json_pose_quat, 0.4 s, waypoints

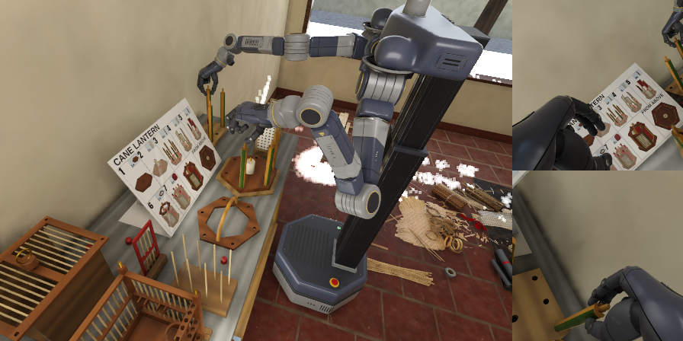R 733 -100 192, 0 0 -100, 87 49 0, 14, tips 15 31 124, 24 60 126, 6 60 125, -10 40 62, -21 39 56. L 411 378 336, 36 -9 -93, -91 19 -37, 32, tips 15 -23 124, 24 -70 125, 6 -70 126, -10 -40 66, -22 -39 60. Base. Camera 226 963 735, 17 -74 -65, -95 -29 9
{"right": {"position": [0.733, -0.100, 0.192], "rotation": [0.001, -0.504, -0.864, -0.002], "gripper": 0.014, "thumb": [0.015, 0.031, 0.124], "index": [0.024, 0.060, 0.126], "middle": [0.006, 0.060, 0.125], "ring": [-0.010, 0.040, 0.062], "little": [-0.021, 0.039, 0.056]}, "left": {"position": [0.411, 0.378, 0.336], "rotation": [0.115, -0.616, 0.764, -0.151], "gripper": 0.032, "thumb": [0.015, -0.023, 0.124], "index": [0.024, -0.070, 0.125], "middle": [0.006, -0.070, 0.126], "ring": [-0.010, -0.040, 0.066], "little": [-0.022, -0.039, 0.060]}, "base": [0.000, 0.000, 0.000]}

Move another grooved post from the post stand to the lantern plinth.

{"right": {"position": [0.733, -0.101, 0.215], "gripper": 0.000, "thumb": [0.016, 0.041, 0.122], "index": [0.023, 0.056, 0.125], "middle": [0.006, 0.056, 0.124], "ring": [-0.010, 0.041, 0.058], "little": [-0.021, 0.040, 0.053]}, "left": {"position": [0.410, 0.378, 0.336], "rotation": [0.112, -0.616, 0.766, -0.147], "index": [0.024, -0.069, 0.125], "little": [-0.021, -0.039, 0.059]}}
